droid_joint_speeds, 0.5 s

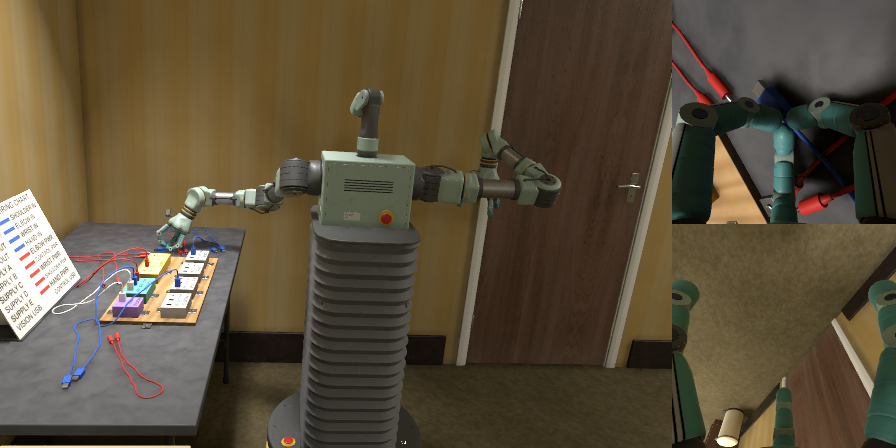R joints 97 101 -68 129 -133 149 150, 232 -474 273, 0 0 -100, 100 0 0, 142, tips 0 -82 147, 71 41 147, -71 41 147. L joints 65 10 89 70 -65 -70 116, 390 697 10, -21 51 -84, 96 -7 -28, 5, tips 0 11 132, 10 -5 130, -8 -5 133. Torso joints 312. Base. Camera -1633 252 719, 96 -10 -27, -8 -99 7

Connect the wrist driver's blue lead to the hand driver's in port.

[0.00, 0.00, 0.00, 0.00, 0.00, 0.00, 0.00, 0.00, 0.000, 0.000, 0.000, 0.000, 0.000, 0.000, 0.000, 0.000, 0.000, 0.13, -0.02, -0.05, 0.12, -0.02, -0.09, -0.09, 1.00, 0.000, -0.002, 0.001, 0.001, -0.002, 0.003, 0.000, 0.000, 0.000, 0.000, 0.000, 0.000, 0.000]
